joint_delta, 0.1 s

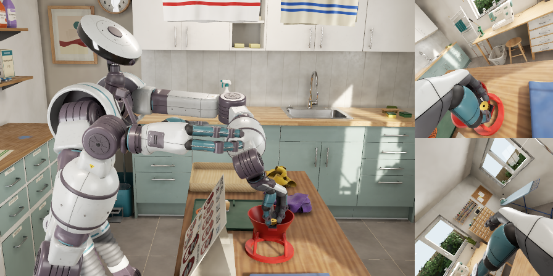R joints 26 43 52 123 66 -68 79, 549 -599 1394, 79 61 -6, 61 -79 3, 119, tips 21 -14 152, 30 130 154, 6 130 155. L joints 107 0 -103 84 64 -103 133, 699 -169 981, -1 0 -100, -65 -76 0, 21, tips 21 -36 153, 33 -78 154, 9 -77 154. Torso joints 511. Base. Camera 640 -1474 1612, -13 96 -26, 99 13 1

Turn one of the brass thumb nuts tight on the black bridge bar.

R501501500501500500501500 L517528482554462567419501t500501500i500503500m500499500 B500500500
